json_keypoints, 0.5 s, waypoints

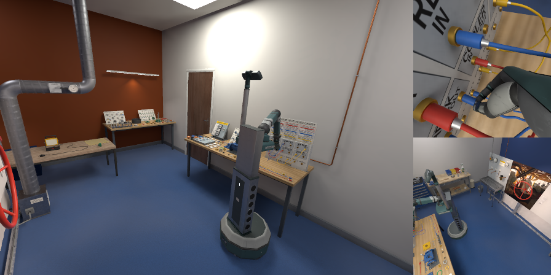R 631 278 966, 36 72 -59, 17 -67 -72, 0, tips 13 39 124, 16 56 126, 6 44 68. Base. Camera -1212 -1176 1711, 46 84 -28, 88 -46 5
{"arm": {"points": [587.4, 191.0, 1036.9, 629.0, 284.5, 973.4, 632.3, 271.0, 959.0], "thumb": [13.5, 39.1, 124.1], "index": [15.9, 55.7, 126.5], "middle": [6.3, 43.9, 67.6]}, "base": [0.0, 0.0, 0.000]}

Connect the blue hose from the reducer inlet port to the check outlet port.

{"arm": {"points": [595.3, 195.5, 1039.6, 637.6, 289.4, 977.2, 641.1, 276.0, 962.7], "thumb": [16.6, 51.4, 119.8], "index": [19.0, 39.6, 120.3], "middle": [6.3, 45.0, 62.5]}, "base": [0.1, 0.0, 0.000]}
